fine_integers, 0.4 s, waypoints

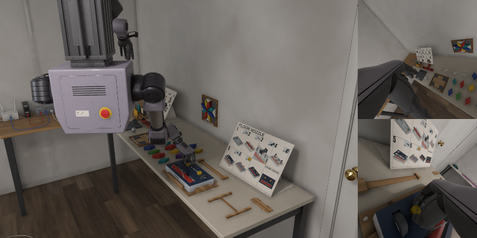R 480 -369 66, 0 -2 -100, -51 -86 2, 18, tips 10 31 124, 22 62 125, 5 66 126, -12 41 58, -27 37 54. L 643 -31 668, 0 0 -100, -100 0 0, 96, tips 15 12 123, 26 -105 124, 5 -106 125, -16 -106 122, -40 -102 103. Base. Camera -1198 -352 967, 94 2 -35, 1 -100 -2
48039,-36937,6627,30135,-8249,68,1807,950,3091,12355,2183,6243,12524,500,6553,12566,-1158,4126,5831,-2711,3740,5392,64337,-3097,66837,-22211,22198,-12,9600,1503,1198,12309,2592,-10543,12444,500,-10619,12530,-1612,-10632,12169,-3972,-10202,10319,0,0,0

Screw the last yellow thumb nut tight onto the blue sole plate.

47930,-36775,6637,28541,-12886,-46,389,2163,6743,10655,1994,4275,11757,500,4484,11602,-1154,4197,5616,-2712,3848,5208,64295,-3088,66827,-22215,22203,2,9600,1500,1194,12310,2591,-10540,12445,500,-10616,12531,-1611,-10632,12169,-3972,-10200,10319,-30,8,-2
